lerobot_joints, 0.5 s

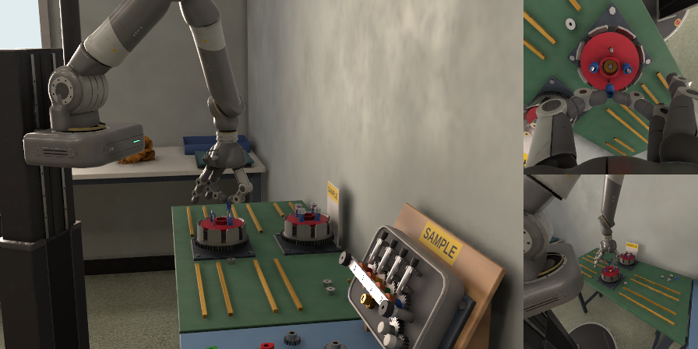R joints 4 42 44 131 -71 37 -82, 374 229 133, 0 0 -100, -95 31 0, 8, tips 0 -18 158, 30 100 174, 0 13 160, -30 100 173. Torso joints 929. Base. Camera 1012 -1365 594, -31 93 -22, 95 32 -1
{"j1.pos": 4.0, "j2.pos": 41.5, "j3.pos": 44.0, "j4.pos": 131.4, "j5.pos": -71.1, "j6.pos": 36.5, "j7.pos": -81.8, "grip.pos": 5, "thumb_x.pos": 0.0, "thumb_y.pos": -17.7, "thumb_z.pos": 157.7, "index_x.pos": 30.3, "index_y.pos": 100.0, "index_z.pos": 174.0, "middle_x.pos": 0.0, "middle_y.pos": 13.3, "middle_z.pos": 159.8, "ring_x.pos": -30.3, "ring_y.pos": 100.1, "ring_z.pos": 173.1, "t1.pos": 929.0, "forward.pos": 0.0, "left.pos": 0.0, "turn_left.pos": 0.0}

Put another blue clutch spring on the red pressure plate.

{"j1.pos": 0.4, "j2.pos": 44.6, "j3.pos": 39.3, "j4.pos": 130.6, "j5.pos": -75.9, "j6.pos": 33.4, "j7.pos": -76.3, "grip.pos": 0, "thumb_x.pos": 0.0, "thumb_y.pos": -14.7, "thumb_z.pos": 155.9, "index_x.pos": 30.3, "index_y.pos": 100.1, "index_z.pos": 173.9, "middle_x.pos": 0.0, "middle_y.pos": 8.4, "middle_z.pos": 157.7, "ring_x.pos": -30.3, "ring_y.pos": 100.1, "ring_z.pos": 173.1, "t1.pos": 929.1, "forward.pos": 0.0, "left.pos": 0.0, "turn_left.pos": 0.0}
